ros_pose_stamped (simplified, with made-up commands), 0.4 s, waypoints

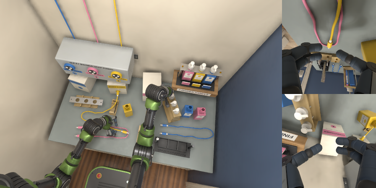R 703 -278 1081, 21 11 -97, -48 88 0, 28, tips 0 -23 129, 12 22 131, -12 22 131. L 490 -22 873, -7 -46 -89, 100 -4 -6, 28, tips 0 23 129, 12 -22 130, -12 -22 131. Base. Camera 251 -248 2173, 37 8 -93, 19 -98 -1
right_pose: {position: {x: 0.7026, y: -0.2779, z: 1.0805}, orientation: {x: -0.245, y: 0.962, z: 0.028, w: 0.117}}
right_gripper: {position: 0.0276}
right_thumb: {thumb_x: 0.0000, thumb_y: -0.0228, thumb_z: 0.1293}
right_index: {index_x: 0.0115, index_y: 0.0220, index_z: 0.1306}
right_middle: {middle_x: -0.0115, middle_y: 0.0218, middle_z: 0.1306}
left_pose: {position: {x: 0.4897, y: -0.0220, z: 0.8728}, orientation: {x: 0.695, y: 0.678, z: -0.191, w: 0.144}}
left_gripper: {position: 0.0283}
left_thumb: {thumb_x: 0.0000, thumb_y: 0.0234, thumb_z: 0.1294}
left_index: {index_x: 0.0115, index_y: -0.0219, index_z: 0.1305}
left_middle: {middle_x: -0.0115, middle_y: -0.0221, middle_z: 0.1305}
base: {forward: 0.0000, left: 0.0000, turn_left: 0.000}

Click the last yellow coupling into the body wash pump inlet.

right_pose: {position: {x: 0.7031, y: -0.2784, z: 1.0801}, orientation: {x: -0.245, y: 0.962, z: 0.028, w: 0.117}}
right_gripper: {position: 0.0280}
right_thumb: {thumb_x: 0.0000, thumb_y: -0.0230, thumb_z: 0.1294}
right_index: {index_x: 0.0115, index_y: 0.0223, index_z: 0.1307}
right_middle: {middle_x: -0.0115, middle_y: 0.0221, middle_z: 0.1307}
left_pose: {position: {x: 0.4906, y: -0.0402, z: 0.9090}, orientation: {x: 0.697, y: 0.630, z: -0.265, w: 0.218}}
left_gripper: {position: 0.0285}
left_thumb: {thumb_x: 0.0000, thumb_y: 0.0232, thumb_z: 0.1293}
left_index: {index_x: 0.0115, index_y: -0.0223, index_z: 0.1307}
left_middle: {middle_x: -0.0115, middle_y: -0.0216, middle_z: 0.1305}
base: {forward: 0.0001, left: 0.0000, turn_left: 0.000}
